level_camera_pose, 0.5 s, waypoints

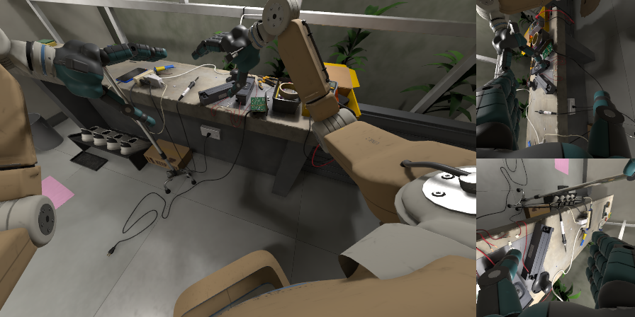R -68 254 619, -66 65 38, -56 -76 33, 142, tips 0 -86 181, 43 82 184, 14 82 184, -14 82 184, -43 82 184. L -257 231 447, 72 54 44, -21 77 -60, 156, tips 0 95 181, 43 -93 184, 14 -93 184, -14 -93 184, -43 -93 184. Camera 390, 0 78 63, 100 0 0
R483563405434565538444424533142t500500500i500500500m500500500r500500500l500500500 L436558362572554544479577440156t500500500i500500500m500500500r500500500l500500500

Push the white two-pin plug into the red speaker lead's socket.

R483567405434565538444424533103t500520499i500479499m500479499r500479499l500479499 Lt500501500i500499500m500499500r500499500l500499500
